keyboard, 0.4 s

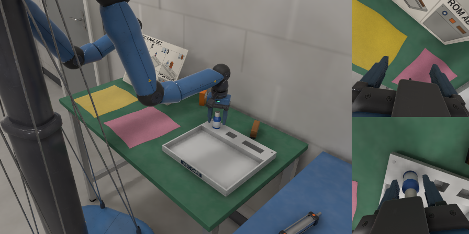R 176 699 1088, 0 100 0, 95 0 -31, 54. L -195 583 1365, 0 100 0, 92 0 -39, 94. Base. Camera 766, 0 53 85, 100 1 0

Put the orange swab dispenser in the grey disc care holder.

R> r20
